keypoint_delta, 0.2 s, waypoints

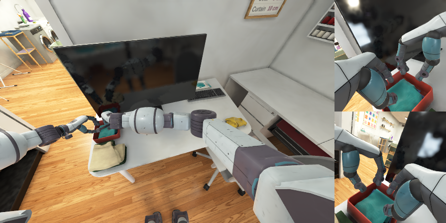R -425 655 462, -36 93 5, -53 -25 81, 30, tips 21 33 153, 30 83 155, 6 83 154. L -508 657 443, 28 93 24, -5 26 -96, 30, tips 22 -33 153, 30 -83 155, 6 -84 154. Base. Head -5 48. Camera 1073, 0 74 67, 100 0 0

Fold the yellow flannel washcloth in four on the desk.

R499501500503501495498499502t501500500i500500500m500500500 L500501499501500495501498504t500500500i500500500m500500500 B500500500
